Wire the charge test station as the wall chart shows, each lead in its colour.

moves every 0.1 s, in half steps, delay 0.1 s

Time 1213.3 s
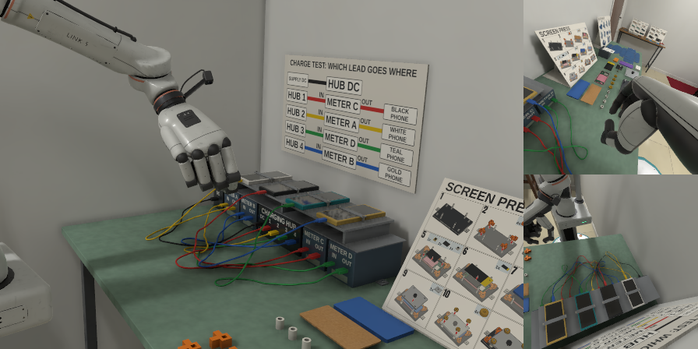C514 R484577511526595516553500415004t525548655i525586657m509562606r486557593l470556584e361483478

hold
hold
hold
hold
hold
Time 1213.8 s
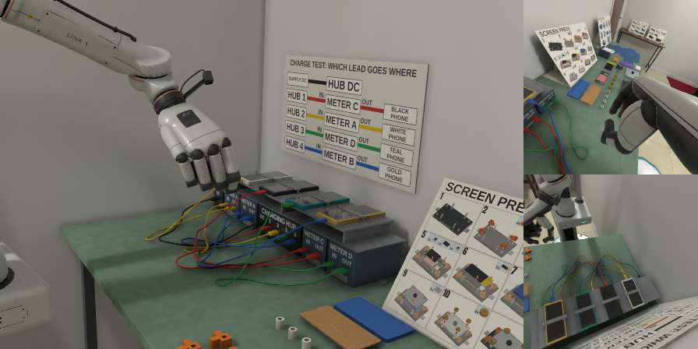C514 R484577511526595516553500415004t525548655i525586657m509562606r486557593l470556584e361483478

hold
hold
hold
hold
hold
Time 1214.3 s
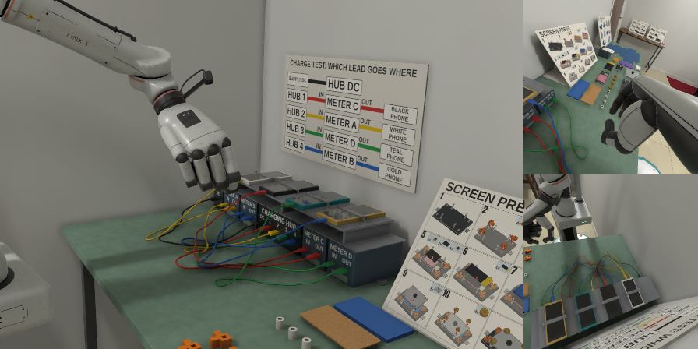C514 R484577511526595516553500415004t525548655i525586657m509562606r486557593l470556584e361483478

done
